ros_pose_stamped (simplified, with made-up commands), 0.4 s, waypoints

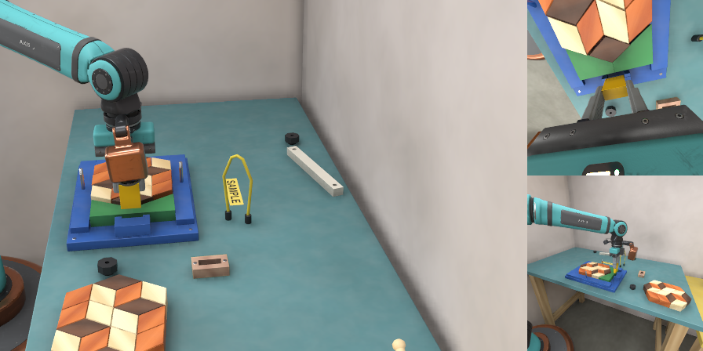R 391 -482 113, 0 0 -100, 96 -27 0, 38. Base. Camera 111 -1746 757, 37 82 -44, 91 -41 0
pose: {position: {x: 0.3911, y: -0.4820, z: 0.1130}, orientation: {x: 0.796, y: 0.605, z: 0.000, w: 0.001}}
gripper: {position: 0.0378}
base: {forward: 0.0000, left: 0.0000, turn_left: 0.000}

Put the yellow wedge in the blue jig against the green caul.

pose: {position: {x: 0.3912, y: -0.4824, z: 0.0799}, orientation: {x: 0.794, y: 0.608, z: 0.003, w: 0.000}}
gripper: {position: 0.0270}
base: {forward: 0.0002, left: -0.0001, turn_left: 0.000}
